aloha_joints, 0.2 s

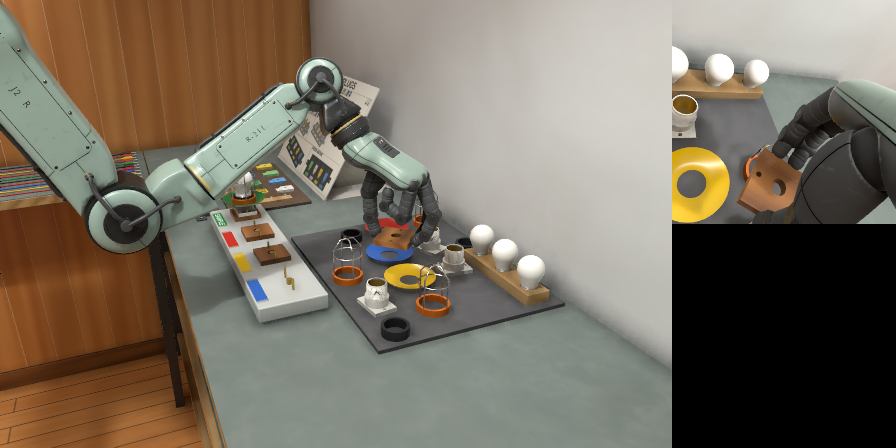R joints -14 19 103 -27 -95 40, 657 62 133, 1 0 -100, 82 -57 1, 54, tips 20 17 149, 31 90 150, 8 90 150, -13 52 68. Torso joints 668. Base. Camera 419 -762 512, 15 91 -39, 98 -17 -3
[-0.247, 0.332, 1.803, -0.478, -1.657, 0.695, 0.47, 0.020, 0.017, 0.149, 0.031, 0.090, 0.150, 0.008, 0.090, 0.150, -0.013, 0.052, 0.068, 0.668, 0.000, 0.000, 0.000]

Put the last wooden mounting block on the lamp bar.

[-0.251, 0.183, 2.012, -0.352, -1.636, 0.480, 0.34, 0.021, 0.027, 0.148, 0.031, 0.085, 0.149, 0.008, 0.086, 0.149, -0.013, 0.052, 0.068, 0.668, 0.000, 0.000, 0.000]
